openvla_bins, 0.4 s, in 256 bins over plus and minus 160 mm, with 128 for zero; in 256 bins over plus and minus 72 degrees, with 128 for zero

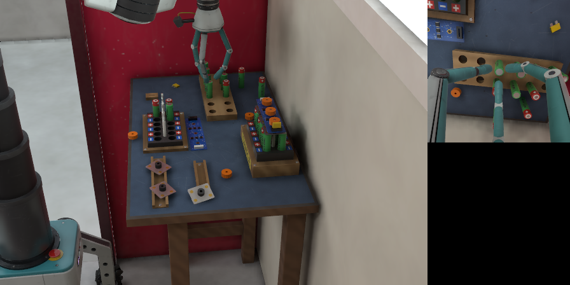R -14 -187 1607, 1 84 55, 29 -52 80, 26, tips 0 -20 199, 17 10 200, -17 10 199. Camera 804, -1 -84 -55

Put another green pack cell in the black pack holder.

128 134 133 128 128 128 39 128 128 128 128 128 128 128 128 128
